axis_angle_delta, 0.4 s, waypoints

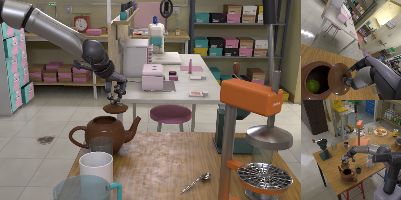R 521 -9 192, 1 0 -100, 77 64 1, 7, tips 13 26 104, 13 53 105, 6 38 53, -8 36 47. Camera 478 -1107 548, 14 94 -31, 99 -14 1

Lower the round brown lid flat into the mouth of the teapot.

position: -3.9 1.2 -0.2; rotation: -0.24 0.20 0.95 1.6; gripper: 0.0; thumb: 0.1 0.9 -0.2; index: 0.1 -0.8 -0.2; middle: 0.0 0.0 0.0; ring: 0.0 0.0 0.0
